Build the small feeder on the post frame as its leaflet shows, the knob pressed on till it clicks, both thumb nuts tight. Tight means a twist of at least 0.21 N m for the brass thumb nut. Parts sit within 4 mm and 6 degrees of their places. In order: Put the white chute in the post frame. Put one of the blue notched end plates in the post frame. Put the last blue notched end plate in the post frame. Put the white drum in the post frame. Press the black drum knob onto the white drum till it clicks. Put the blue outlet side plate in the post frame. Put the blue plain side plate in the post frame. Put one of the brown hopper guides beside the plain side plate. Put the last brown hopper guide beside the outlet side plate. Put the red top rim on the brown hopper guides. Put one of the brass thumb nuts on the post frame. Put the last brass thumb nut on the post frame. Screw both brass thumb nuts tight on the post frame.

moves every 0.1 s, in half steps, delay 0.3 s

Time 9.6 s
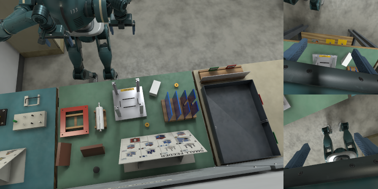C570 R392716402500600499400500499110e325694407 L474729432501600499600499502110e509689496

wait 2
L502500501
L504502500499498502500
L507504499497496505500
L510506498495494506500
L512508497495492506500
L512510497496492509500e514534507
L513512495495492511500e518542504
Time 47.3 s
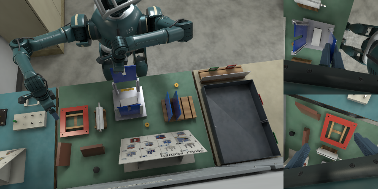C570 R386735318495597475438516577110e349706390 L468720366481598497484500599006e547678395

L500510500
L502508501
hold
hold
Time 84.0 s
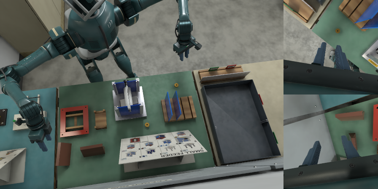C570 R388733275501585448493552585052e337712354 L562736394517597483417505444024e551691477

B516524465
B513519472
B509514479
B506509487
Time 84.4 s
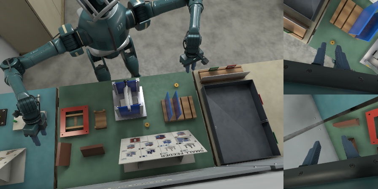C570 R380733281494585448505552585052e341712366 L568736375514597481410505456024e569691459

hold
hold
hold
hold
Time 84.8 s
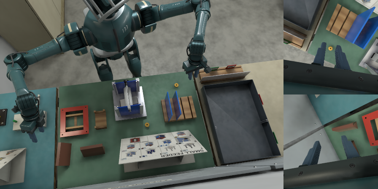C570 R376733285490585449510552585052e343712372 L571736366513597480408505462024e577691450

hold
L486508477499502501508
L469516453496506501500
L449526427494512500500
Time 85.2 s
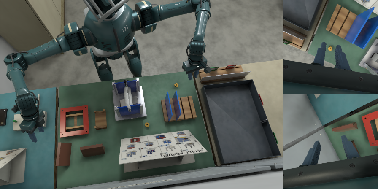C570 R376734285490585449510552585052e343712372 L570736366513597480408505462024e577691450

L440532411492518500500
L434536402489522503500
L432536397486522503500e468506420
L433534398486520500500
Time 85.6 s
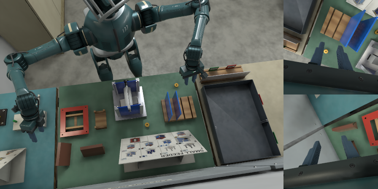C570 R376733285490585449510552585052e343712372 L565739357512597477406503466032e575690442

L434532402487518501500
L447526421490514501500
L462520443493510498500
L480510467496506498500
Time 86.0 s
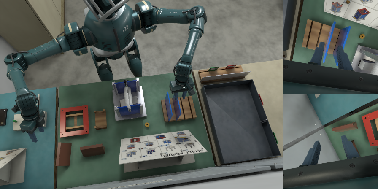C570 R376733285490585449510552585052e343711372 L551746336507594468402501480032e568692425

hold
hold
hold
hold
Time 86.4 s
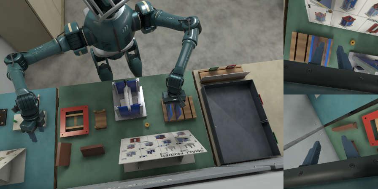C570 R376734285490585449510552585052e343712372 L543750323505593463401501488032e562695415

L501522507499496501500
L504546510499494501500
L504566510
L501566504500498500500
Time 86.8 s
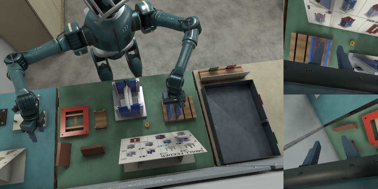C570 R376733285490585449510552585052e343712372 L543750323505593463401500488032e562695415

L499558501
L499540499
L500522500e496502496
hold
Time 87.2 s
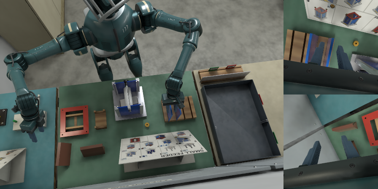C570 R376733285490585449510552585052e343712372 L543762325505593463401500485032e564699415

hold
L500500500500500500468
L500500500
hold
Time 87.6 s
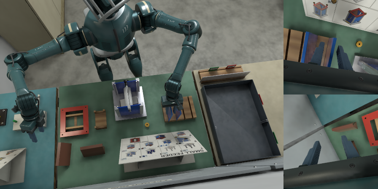C570 R376734285490585449510552585052e343712372 L543767324506593463401500485032e564700414

hold
hold
hold
hold
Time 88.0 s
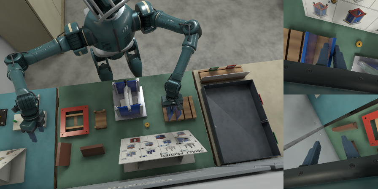C570 R376733285490585449510552585052e343712372 L543767324506593463401500485009e564700414

hold
L500470500
L499434499
L493396498
L483378500
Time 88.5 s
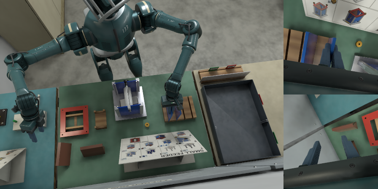C570 R376733285490585449510552585052e343712372 L543767325506593463401500485006e564700414

L466372502
L446378504
L428386505
L415398509e444446493
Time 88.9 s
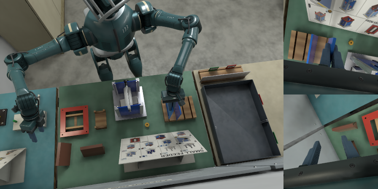C570 R376733285490585449510552585052e343712372 L541745325505593462401499485006e562694416

L404410512
L395420515
L386436517
L378448520
